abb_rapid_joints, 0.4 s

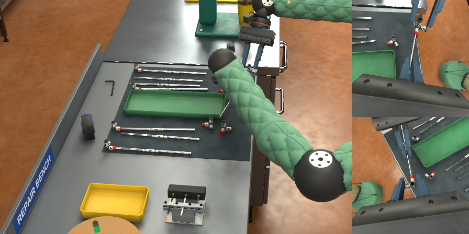R joints 80 -14 -68 43 -81 81 -65, 861 420 1004, -28 56 -78, 89 46 0, 30. L joints 63 71 -61 92 -72 66 -48, 815 513 970, 28 -54 -79, -88 -47 0, 7. Torso joints 652. Camera -307 1536 1990, 66 -46 -60, -60 -80 -5
T_ROB_R: MoveAbsJ [79.5,-14.0,-68.2,42.6,-80.6,80.6,-65.0], vmax, fine, tool0;
T_ROB_R: g_MoveTo 30.5;
T_ROB_L: MoveAbsJ [63.1,71.2,-61.4,92.4,-71.5,66.3,-48.4], vmax, fine, tool0;
T_ROB_L: g_MoveTo 7.1;
Set_torso [652.3];

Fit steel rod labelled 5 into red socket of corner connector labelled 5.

T_ROB_R: MoveAbsJ [80.7,-13.7,-67.7,42.6,-80.0,81.6,-64.6], vmax, fine, tool0;
T_ROB_L: MoveAbsJ [62.2,75.0,-61.1,92.5,-73.8,62.6,-40.6], vmax, fine, tool0;
T_ROB_L: g_MoveTo 0.1;
